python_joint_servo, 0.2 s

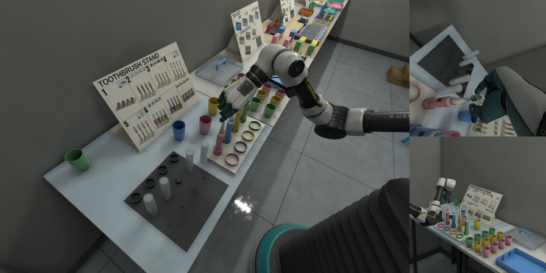R joints 38 31 99 54 -90 -49, 584 -333 213, 35 -13 -93, 54 83 9, 12, tips 14 27 124, 15 65 125, 7 44 68, -10 42 59, -22 41 54. Torso joints 341. Base. Camera 659 130 643, -2 -65 -76, -100 -6 8
arm.servo_j([0.667, 0.547, 1.732, 0.951, -1.571, -0.857])
arm.gripper.move(0.012)
arm.move_thumb(0.014, 0.027, 0.124)
arm.move_index(0.015, 0.065, 0.125)
arm.move_middle(0.007, 0.044, 0.068)
arm.move_ring(-0.010, 0.042, 0.059)
arm.move_little(-0.022, 0.041, 0.054)
torso.move(0.341)
base.move(0.000, 0.000, 0.000)

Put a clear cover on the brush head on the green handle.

arm.servo_j([0.679, 0.545, 1.731, 0.950, -1.582, -0.853])
arm.gripper.move(0.021)
arm.move_thumb(0.015, 0.020, 0.124)
arm.move_index(0.015, 0.074, 0.125)
arm.move_middle(0.007, 0.043, 0.071)
arm.move_ring(-0.010, 0.041, 0.063)
arm.move_little(-0.021, 0.039, 0.056)
